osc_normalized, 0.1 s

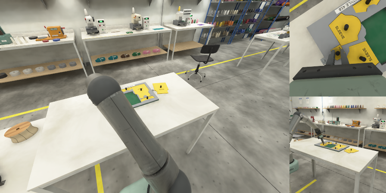R 700 116 29, 36 -18 -92, -45 -89 0, 18. Base. Camera 9 115 631, 68 -31 -66, -41 -91 0

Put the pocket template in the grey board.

[0.000, 0.000, 0.000, 0.000, 0.000, 0.000, 0.44, 0.000, 0.000, 0.000]
